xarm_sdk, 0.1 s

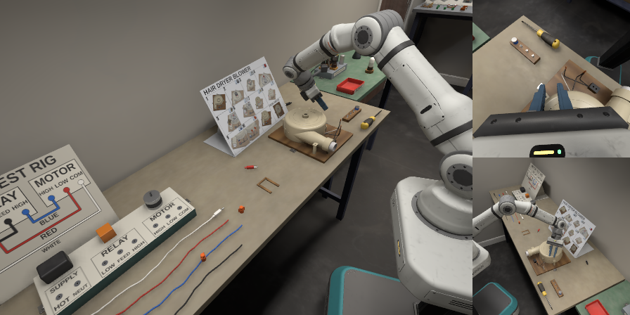R 421 -479 119, -59 -18 -79, -35 93 5, 22. Base. Camera 395 581 701, 31 -70 -64, -94 -33 -8
arm.set_servo_cartesian([421.3, -478.7, 119.4, 176.5, -37.7, -157.2])
arm.set_gripper_position(171)
base.move(0.0, 0.0, 0.0)

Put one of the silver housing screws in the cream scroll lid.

arm.set_servo_cartesian([383.4, -511.5, 103.6, 176.4, -24.3, -152.6])
base.move(0.1, 0.0, 0.0)
